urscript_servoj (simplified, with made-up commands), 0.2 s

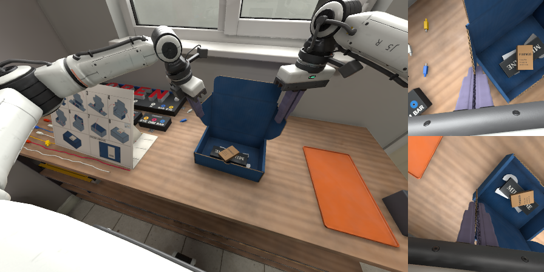R joints 99 14 -85 57 -86 99 14, 584 -101 979, 3 3 -100, -50 86 1, 5. L joints 90 45 -79 96 84 -81 21, 562 181 949, 31 -19 -93, -50 -86 1, 2. Torso joints 304. Base. Camera 146 26 1275, 67 22 -71, 32 -95 0
right: servoj([1.7349, 0.2449, -1.4887, 0.9970, -1.5013, 1.7229, 0.2363])
right: rq_move(245)
left: servoj([1.5756, 0.7866, -1.3845, 1.6775, 1.4696, -1.4117, 0.3665])
left: rq_move(252)
set_torso([0.304])
set_base([0.000, 0.000, 0.0000])

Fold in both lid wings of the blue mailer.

right: servoj([1.7362, 0.2410, -1.4927, 1.0202, -1.5005, 1.7187, 0.4196])
right: rq_move(241)
left: servoj([1.5838, 0.7600, -1.3994, 1.7296, 1.4058, -1.4381, 0.6010])
left: rq_move(250)
set_torso([0.305])
set_base([0.000, 0.000, -0.0001])
